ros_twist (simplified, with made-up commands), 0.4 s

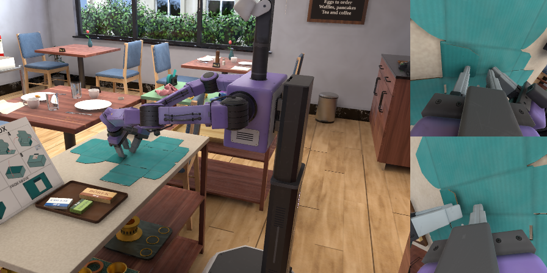R 632 16 18, 27 40 -88, 2 -91 -41, 0. L 642 77 36, 2 -42 -91, 3 -91 42, 40. Base. Camera -261 1392 722, 33 -87 -36, -93 -37 3

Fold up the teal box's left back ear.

right_twist: {linear: {x: -0.041, y: -0.004, z: 0.060}, angular: {x: 0.00, y: 0.53, z: 0.26}}
right_gripper: {position: 0.000}
left_twist: {linear: {x: -0.137, y: 0.085, z: 0.111}, angular: {x: 0.36, y: 0.01, z: 0.00}}
left_gripper: {position: 0.060}
cmd_vel: {linear: {x: 0.000, y: 0.000}, angular: {z: 0.002}}
